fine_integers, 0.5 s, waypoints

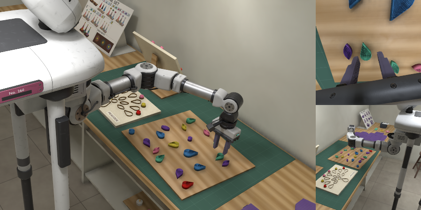R 761 -278 858, 0 0 -100, -8 100 0, 39. Base. Camera -296 -977 1843, 58 60 -55, 77 -63 11
76104,-27772,85765,1304,-31365,-28,3894,0,0,0

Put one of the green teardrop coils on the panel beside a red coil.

76425,-28497,84868,1282,-31389,11,3894,3,-22,-3
